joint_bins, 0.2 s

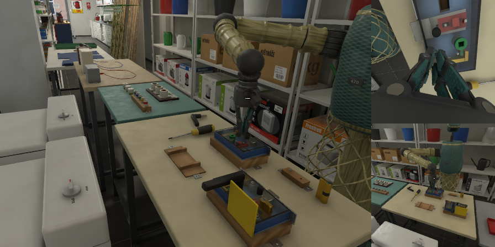R joints 100 35 75 110 95 80 10, 681 -53 80, -1 -1 -100, 89 -46 0, 8. Torso joints 637. Camera 1216 625 452, -38 -83 -40, -91 41 2

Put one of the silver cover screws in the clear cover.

127 127 128 128 128 128 206 1 131
